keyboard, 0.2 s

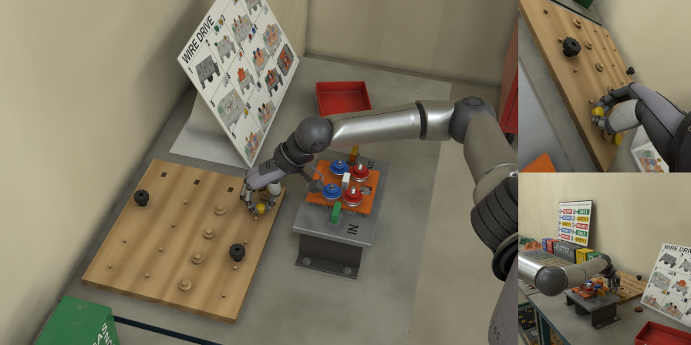R 10 1039 966, 0 100 0, -100 0 -6, 12, tips 13 28 104, 20 52 105, 5 52 105, -8 34 50. Base. Camera 1075, 0 70 71, 100 -1 0

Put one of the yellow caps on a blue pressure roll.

> d3 r31 s1 q1 x12 middle 0 -2 0 ring 0 1 -1
